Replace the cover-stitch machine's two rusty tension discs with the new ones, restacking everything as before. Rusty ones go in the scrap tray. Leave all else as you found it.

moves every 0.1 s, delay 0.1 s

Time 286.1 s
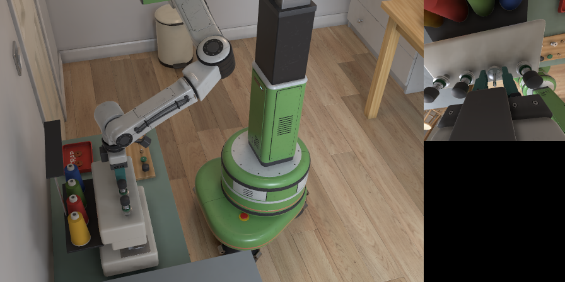C544 R429793516500600500476500597039e501707547

hold
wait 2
R500493500500500500494e500493498
R500486500e502488498
R500474500
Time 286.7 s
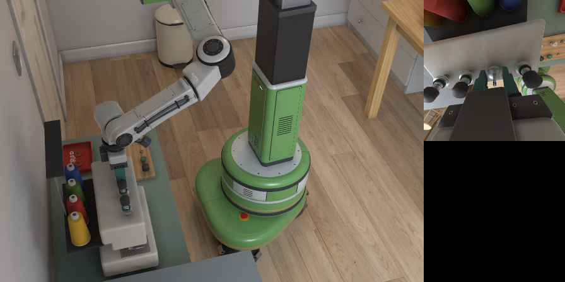C544 R429792516500600500476500597034e501706546

R501466501
R501467507
R502474516
R502485530500500500497e512488504
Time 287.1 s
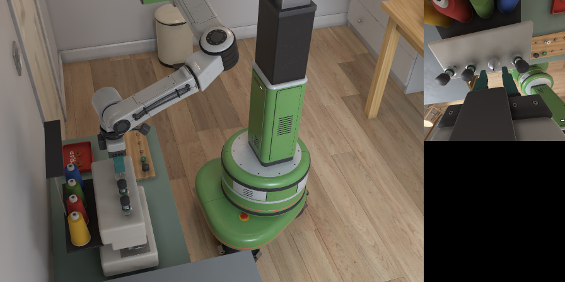C544 R430780517500600500476500597034e504698546

R503495542e512492505
R504504551
R504509554
R504516554
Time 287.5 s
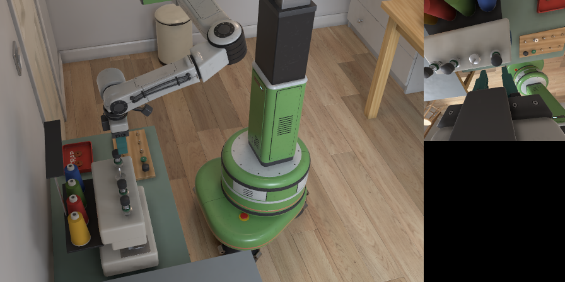C544 R431777533500600499476501597031e509695548

R503521551
R504528548e500519504
R504534544
R503540539
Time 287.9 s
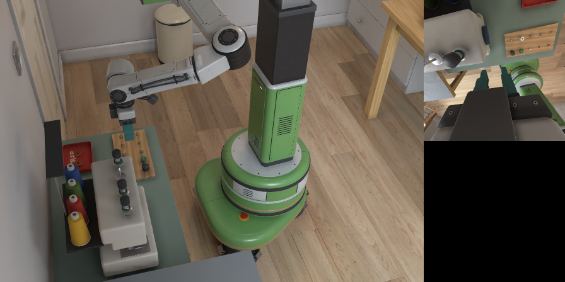C544 R433786555500600500476500597031e511702551

R502544535
R502546532
R502547531
R502547530
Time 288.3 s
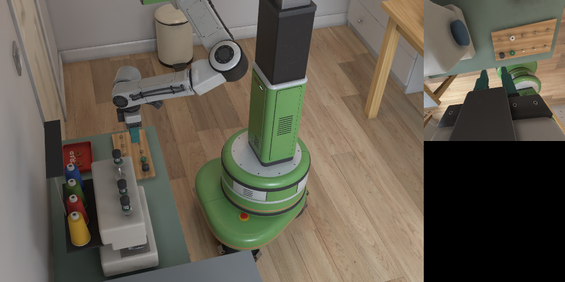C544 R434804571500600500476500597031e510716554

R503547531
R503547530
R502546528
R502544521
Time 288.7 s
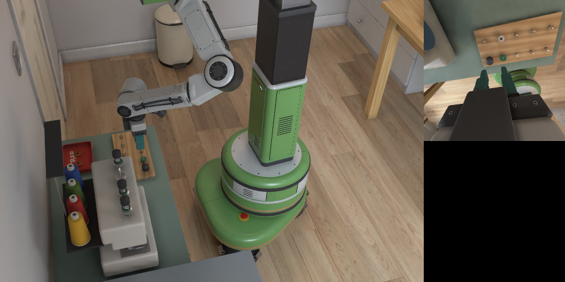C544 R435825584500600500476500597031e507731560

R501540513
R500529506
R500518502
R501508500
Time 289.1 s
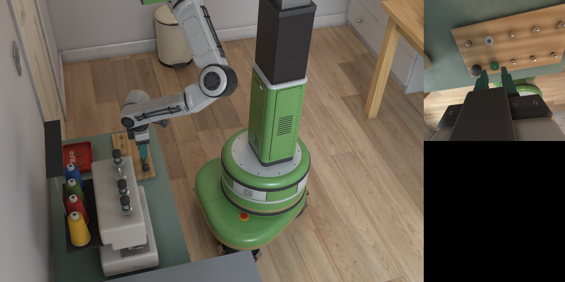C544 R436842590500600500476500597031e503741565

hold
R500500499
hold
hold
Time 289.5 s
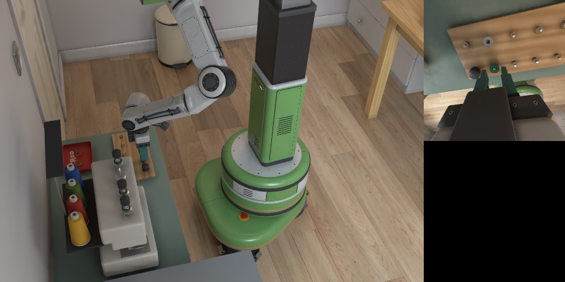C544 R436844590500600500476500597031e502742566

hold
R500505500
R499510500
R499512500
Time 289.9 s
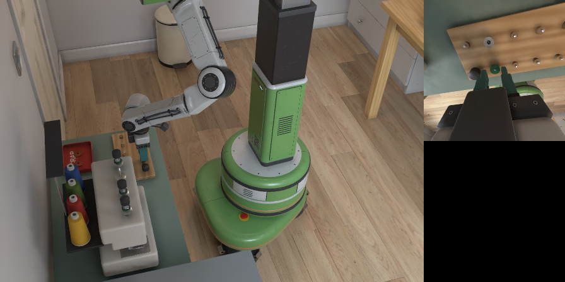C544 R436846590500600500476500597031e502742566

R500511500
hold
R500502500
hold
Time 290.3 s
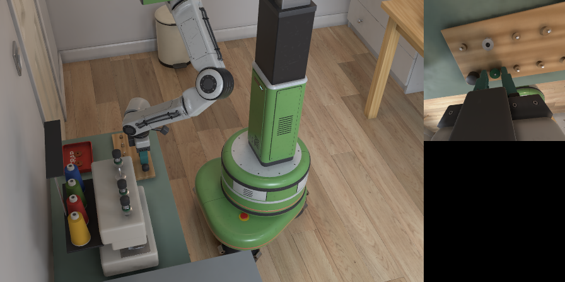C544 R436849590500600500476500597031e501744567

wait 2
R500500501500500500494
hold
R500499500500500500494
hold
R500500500500500500494
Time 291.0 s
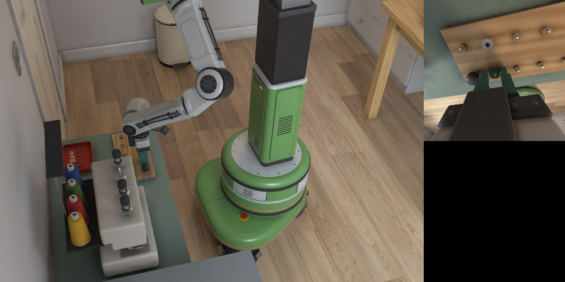C544 R436849590500600500476500597026e501744567

hold
R500500500500500500494
hold
hold
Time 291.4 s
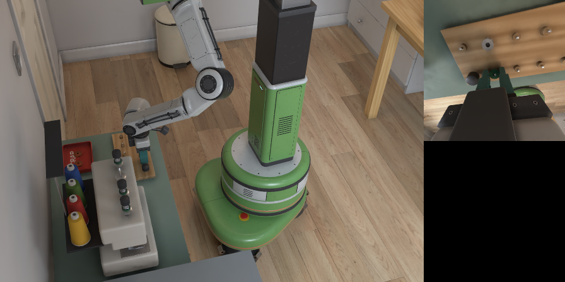C544 R436849590500600500476500597023e501744567

hold
R500499500500500500494
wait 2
R500500500
hold
R500497500
R500491500
R500481499
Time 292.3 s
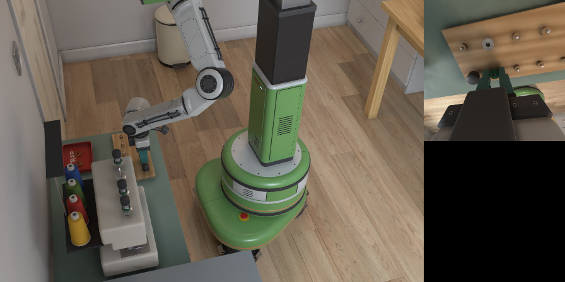C544 R436848590500600500476500597023e501744567

R500469498
R500458494
R499451489
R499448483e511471486
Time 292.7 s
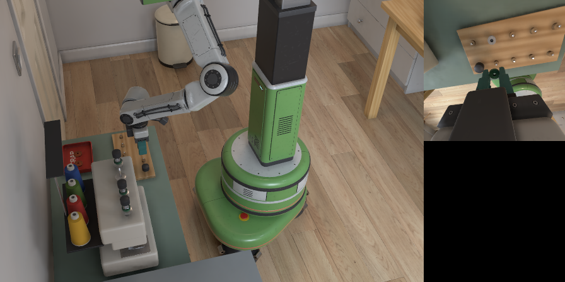C544 R435834588500600500476500597023e504738563

R499449477e511470487
R498451473e509467486
R497452471
R497453471
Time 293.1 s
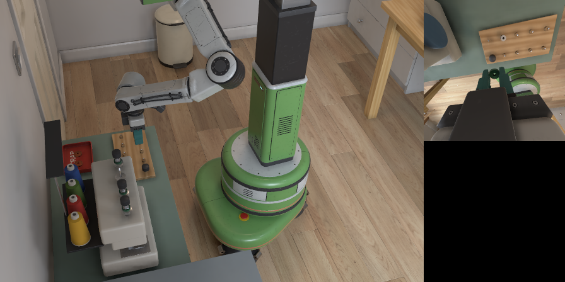C544 R435812578500600500476500597023e508724557

R498453470
R498453469
R497454467
R497458463
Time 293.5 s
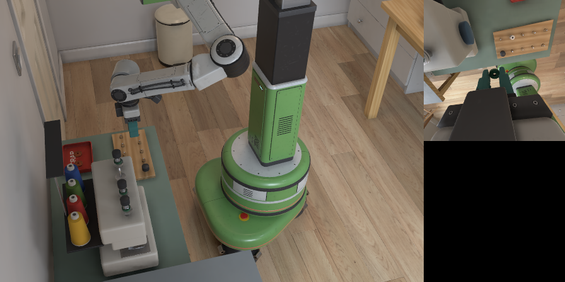C544 R434792565500600500476500597023e511709552

R497462459
R496468455
R496474451
R496480448
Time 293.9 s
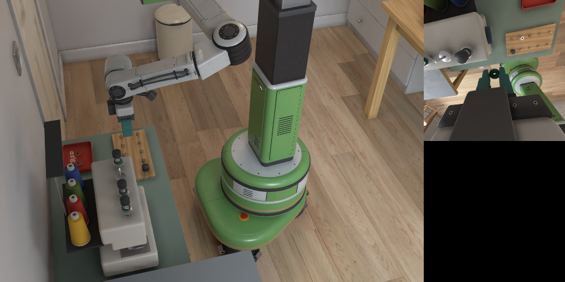C544 R432777547500600500476500597023e512697550

R496487446e489490493
R496493448
R496498453
R498505463
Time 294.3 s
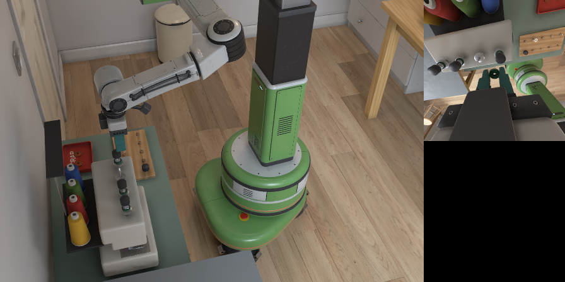C544 R430772525500600501476499597023e508693547

R498514476
R499519487
R500517495
R500511500
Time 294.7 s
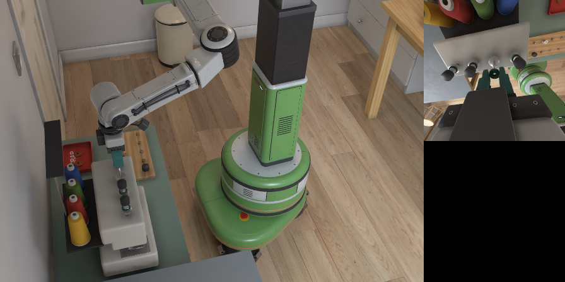C544 R429778516500600500476500597023e503697546

R500505501
hold
hold
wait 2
R501502500e499497499
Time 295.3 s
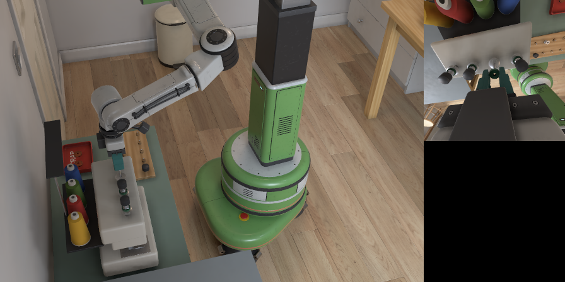C544 R429780516500600500476500597023e503699546

R501505500
R500507500
R500508500
R500510500
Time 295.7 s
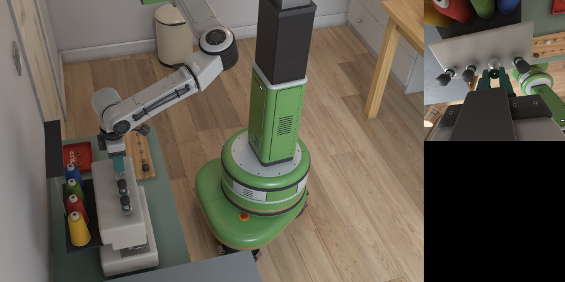C544 R429782516500600500476500597023e503699546

R500512500
R500514500
R500516500
R500514500
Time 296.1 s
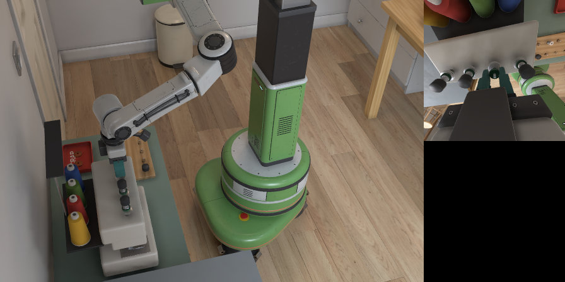C544 R430788516500600500476500597023e502702546

R500510500
R500505500
hold
hold
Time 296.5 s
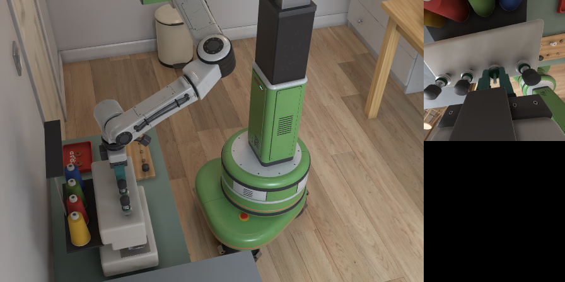C544 R429792516500600500476500597023e501705546

hold
R500500501500500500510
R500500501500500500509
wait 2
R500499500
hold
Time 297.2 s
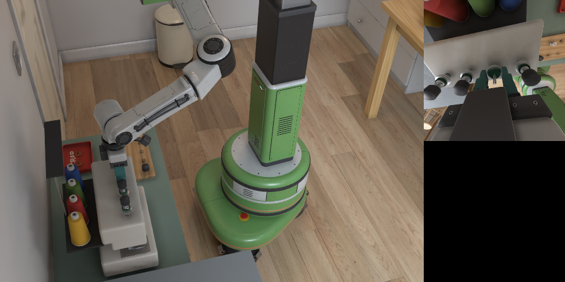C544 R429792516500600500476500597032e501705546

hold
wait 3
R500494500500500500494
R500486500
R500475500e504482498
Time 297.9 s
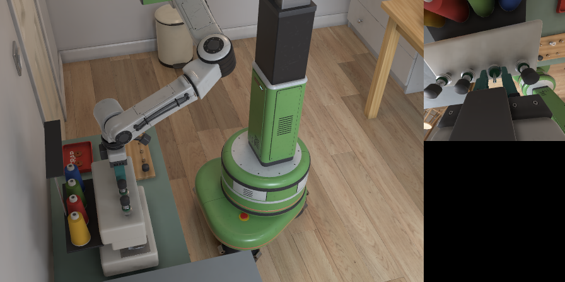C544 R429790516500600500476500597032e501705546

R500467502
R499469510
R498478520
R495488534
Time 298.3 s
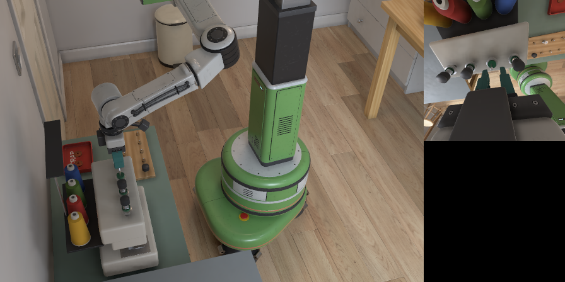C544 R429778519500600500476500597026e503698546

R493496546
R492500553e502499501
R492502555e498499499
R492506555
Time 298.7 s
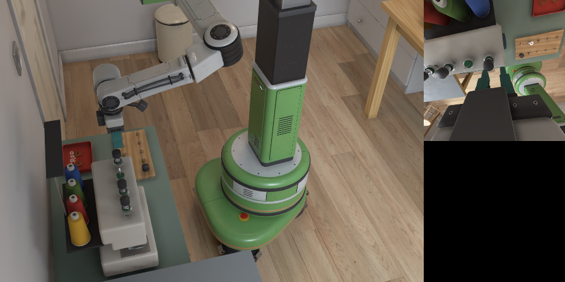C544 R426776538500600500476500597026e506696547

R492513554
R493521551
R493529547
R494537541
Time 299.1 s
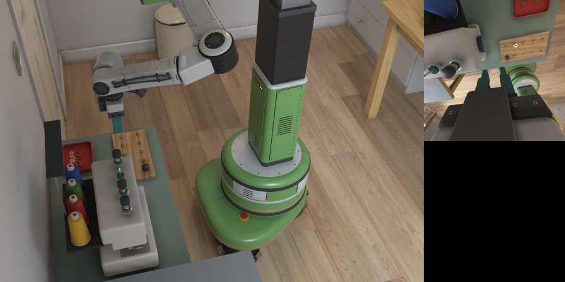C544 R423783561500600500476500597026e502701546

R495543535
R496548528e485534505
R497550523e485533507
R497552521
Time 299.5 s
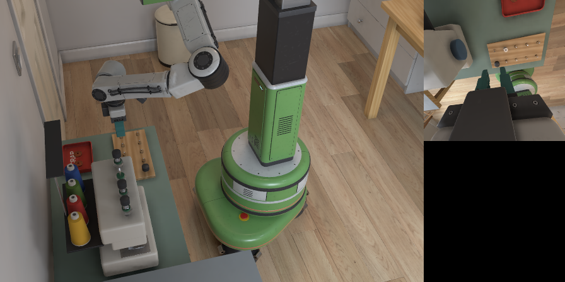C544 R421802574500600500476500597026e496716547

R497552520
R497552520
R498551518
R498548514
